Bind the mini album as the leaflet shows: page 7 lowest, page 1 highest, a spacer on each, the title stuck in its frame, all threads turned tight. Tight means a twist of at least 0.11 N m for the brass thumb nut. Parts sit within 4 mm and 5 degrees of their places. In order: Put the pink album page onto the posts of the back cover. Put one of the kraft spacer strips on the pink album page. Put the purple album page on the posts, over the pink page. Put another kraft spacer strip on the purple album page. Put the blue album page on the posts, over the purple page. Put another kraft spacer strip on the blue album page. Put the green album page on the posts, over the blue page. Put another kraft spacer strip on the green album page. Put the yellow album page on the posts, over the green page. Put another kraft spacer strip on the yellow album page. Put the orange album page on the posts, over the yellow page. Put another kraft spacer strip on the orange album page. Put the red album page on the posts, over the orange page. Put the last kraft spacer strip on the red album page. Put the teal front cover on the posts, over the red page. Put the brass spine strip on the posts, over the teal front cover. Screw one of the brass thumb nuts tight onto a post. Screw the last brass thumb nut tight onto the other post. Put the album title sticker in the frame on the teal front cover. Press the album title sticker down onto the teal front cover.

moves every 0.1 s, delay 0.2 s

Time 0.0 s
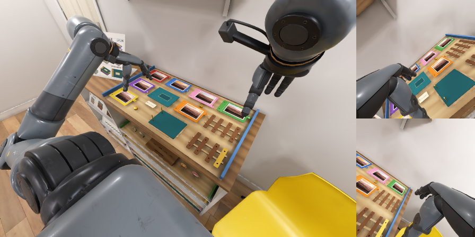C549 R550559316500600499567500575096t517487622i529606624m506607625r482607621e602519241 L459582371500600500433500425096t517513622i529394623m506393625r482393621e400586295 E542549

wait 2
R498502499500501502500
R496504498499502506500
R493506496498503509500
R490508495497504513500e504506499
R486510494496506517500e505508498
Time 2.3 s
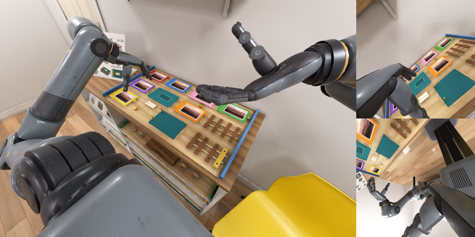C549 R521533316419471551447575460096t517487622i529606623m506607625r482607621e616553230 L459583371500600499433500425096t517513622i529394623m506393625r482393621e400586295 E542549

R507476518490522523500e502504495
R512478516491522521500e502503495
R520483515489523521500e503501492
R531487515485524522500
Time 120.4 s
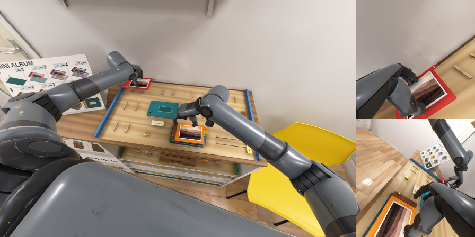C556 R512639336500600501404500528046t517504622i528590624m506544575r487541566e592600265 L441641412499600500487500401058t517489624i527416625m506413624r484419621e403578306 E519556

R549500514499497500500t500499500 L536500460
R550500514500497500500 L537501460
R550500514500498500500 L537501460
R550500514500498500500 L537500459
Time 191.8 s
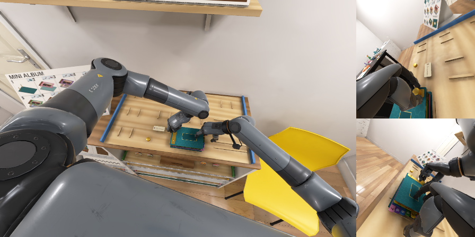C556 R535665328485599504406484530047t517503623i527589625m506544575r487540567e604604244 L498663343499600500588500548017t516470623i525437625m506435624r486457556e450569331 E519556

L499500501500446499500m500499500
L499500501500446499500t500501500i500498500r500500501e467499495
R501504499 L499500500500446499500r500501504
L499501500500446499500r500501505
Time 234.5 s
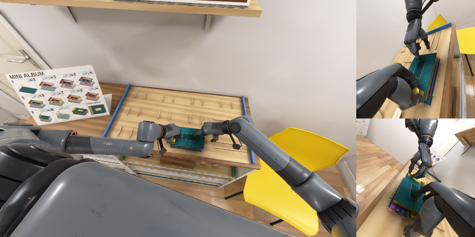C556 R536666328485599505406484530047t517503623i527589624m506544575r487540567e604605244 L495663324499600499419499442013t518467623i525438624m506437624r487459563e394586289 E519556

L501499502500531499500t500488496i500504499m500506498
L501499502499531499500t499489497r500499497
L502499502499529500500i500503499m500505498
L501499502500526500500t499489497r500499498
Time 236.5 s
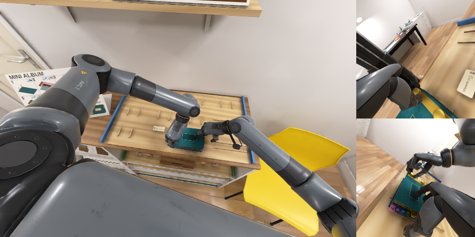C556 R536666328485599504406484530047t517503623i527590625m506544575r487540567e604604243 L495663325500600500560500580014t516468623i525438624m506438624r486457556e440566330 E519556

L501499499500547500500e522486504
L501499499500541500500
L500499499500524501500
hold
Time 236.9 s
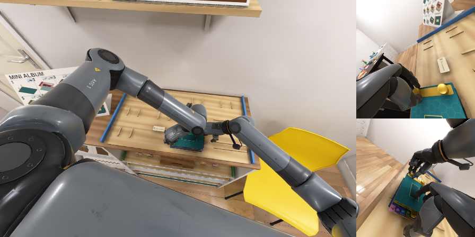C556 R536666328485599504406484530047t517503623i527590625m506544575r487540567e604604243 L495663325500600499597500523014t516468623i525438624m506438624r486457556e449563332 E519556

hold
L500499500500497500500t500493498i500502499m500503498
R501505499i500496500 L500499500500490500500t500498500i500501500m500501500
L499499500500472500500t500501500i500499500m500499500
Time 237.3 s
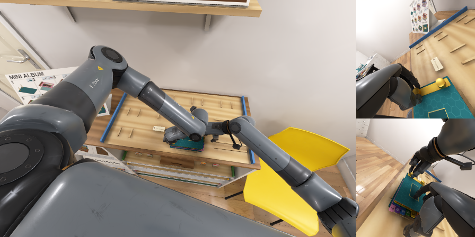C556 R536666328485599504406484530047t517503623i527590625m506544575r487540567e604604243 L495663325499600499599501511014t516468623i525438624m506438624r486457556e452562332 E519556

L499499499500454500500t500502500i500498500m500499500e484506498
L499499499500446500500t500502500i500498500m500498500
L499500500500445501500t501502500i500497500m500497500e476503497
L500500500500445500500
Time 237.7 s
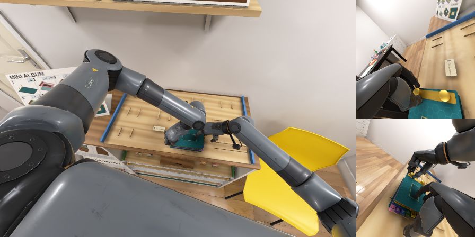C556 R536666328485599505406484530047t517503623i527590624m506544575r487540567e604605244 L495663325500600500582500557018t516471624i525436624m506436624r486457556e448564332 E519556

L500499501500445500500i500499500
L499500501499444500500t500501500r500501503e463497491
L499501500500444500500r500501505
L500500500500445500500i500499500r500501505
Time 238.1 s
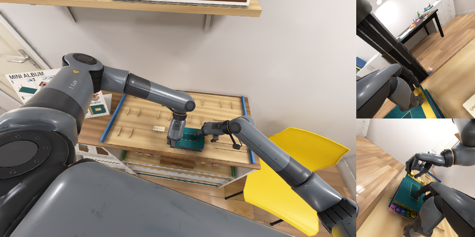C556 R536666328485599505406484530047t517503623i527590624m506544575r487540567e604604243 L495663325499600500513500599022t517472624i525434624m506433625r486457556e435565330 E519556

L500500499500445499500r500501505e459489483
L499500500500445499500r500501505
L499501500501447500500r500501505
L500501499500458500500e479484488
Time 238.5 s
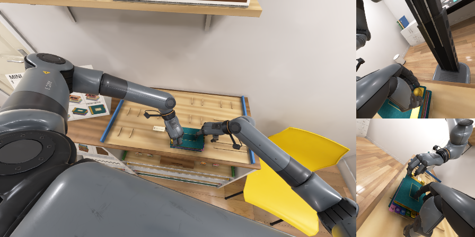C556 R536666328485599505406484530047t517503623i527590624m506544575r487540567e604604243 L495663325499600499435499576023t517473624i525433624m506433625r487459562e419561324 E519556

L501499499500470499500
L501500500501476499500
L502500499501477499500e480511483
L501501498500476499500
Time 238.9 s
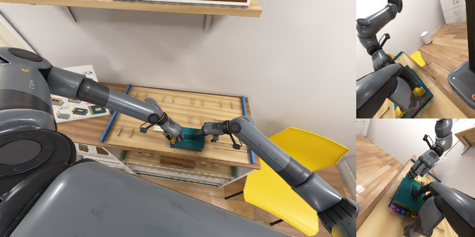C556 R536666328485599505406484530047t517503623i527590624m506544575r487540567e604604244 L494663325498600499404498528023t517473624i525433624m506433625r487460566e409555319 E519556

L500501499500475499500
Ri499495500 L500500499501473499500
L500501500501468500500
L501501500501463500500
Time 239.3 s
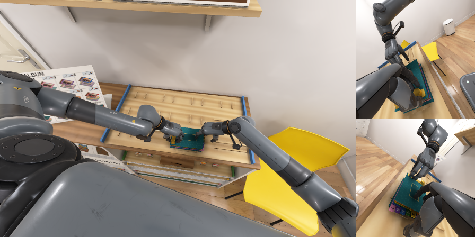C556 R536666328485599505406484530047t517503623i527589624m506544575r487540567e604605244 L495663325499600498400499492023t517473624i525433624m506433625r487460566e400563310 E519556

L501500500502459500500
L501500501502455500500
Ri499496501 L501500501502451501500
L501500501501447501500e522555468
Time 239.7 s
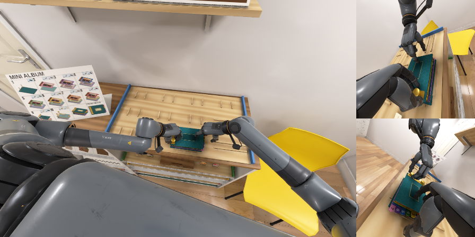C556 R536666328485599505406484530047t517503623i527589624m506544575r487540567e604605244 L495663324499600498421498439023t517473624i525433624m506433625r487460566e394581293 E519556

L501500501501445501500
L501500501501450501500
R501505500 L501500500501469501500
hold
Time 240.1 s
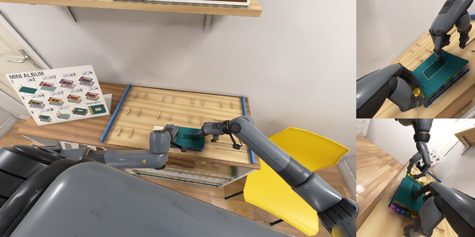C556 R536665328485599505406484530047t517503623i527589625m506544575r487540567e604604244 L495663325501600498487498401023t517473624i525433624m506433625r487460566e402603279 E519556

hold
hold
L500500501500502500500t500496500i500502501m500503500
L501500501500505500500t500494500i500503501m500505500e495494505
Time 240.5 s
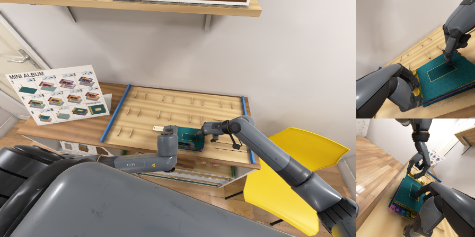C556 R536666328485599505406484530047t517503623i527589625m506544575r487540567e604604244 L495663325500600499504499400023t517473624i525433624m506433625r487460566e409611275 E519556

L501500501500511500500i500504500m500505500e490489508
L500500501500518500500t500498499i500502499m500501499
L499500501500530500500t501492498i500503499m500502499r500500499
L499500501500541500500t501487496i500504499m500504498r500500497e471459520
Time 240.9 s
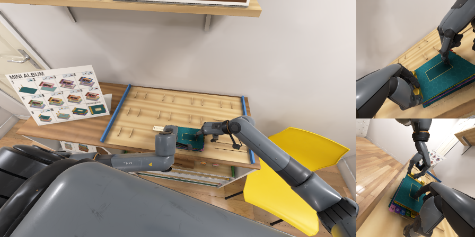C556 R535666329485599505406484530047t517503623i527589625m506544575r487540567e603604244 L495663325500600499492499400017t516470624i525436625m506437625r487460566e406608277 E519556

Ri500497500 L499500501500544500500t501485495i500505498m500506497
L499499502500543499500t500485495i500505498r500500497
L500499502499541499500r500500497
L500499502499538499500i500506499m500506498
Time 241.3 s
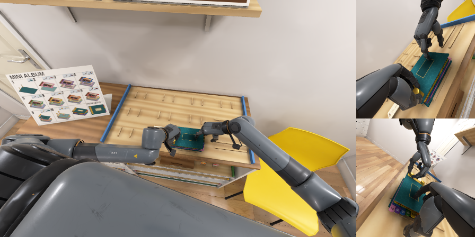C556 R536666329485599505406484530047t517503623i527589625m506544575r487540567e604605244 L495664324499600500439499421014t518468623i525438624m506437624r487460564e396594284 E519556

L500499502499535499500t500484494i500506498m500507497r500500497
L501499503500532499500r500500497
L501499503500531500500t501484495
L501499502499531500500m500507498r500499497
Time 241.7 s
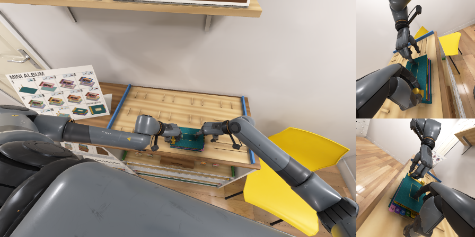C556 R536666329485599505406484530047t517503623i527589624m506544575r487540567e604605244 L495664324499600499406499465013t517467623i525438624m506437624r487459561e394578296 E519556

L501498502499528500500t501483494i500506498e525459538
L501498502500525500500
L501499503500523500500m500507497r500499499e528471528
L501499503500525500500t500484495e521489518
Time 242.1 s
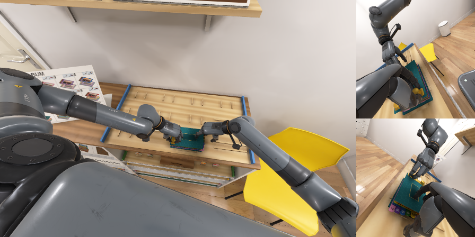C556 R536666328485599505406484530047t517503623i527589624m506544575r487540567e604605244 L494664324499600499400499508013t517468623i525438623m506437624r487459557e401562311 E519556

Ri500498500 L502499502500529500500e513508509
L502498501499532500500
Ri500497501 L502498501499537500500
L502498501499543500500
